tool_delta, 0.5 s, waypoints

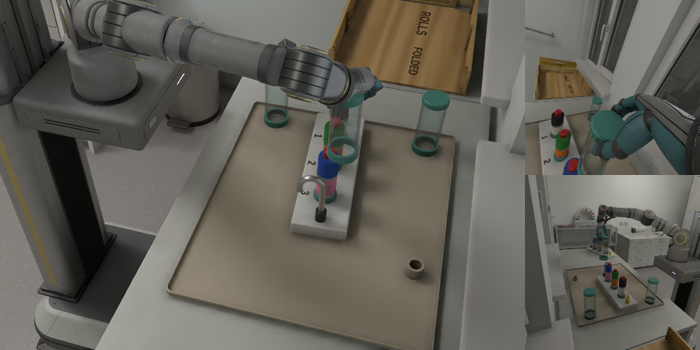R 142 655 850, -6 88 47, 93 -13 35, 47, tips 13 9 105, 20 70 105, 5 68 105. Base. Camera 969, 0 70 71, 100 0 0

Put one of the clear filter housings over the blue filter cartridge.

R530497525508504485485t502528494i499486498m500486496 B500500500
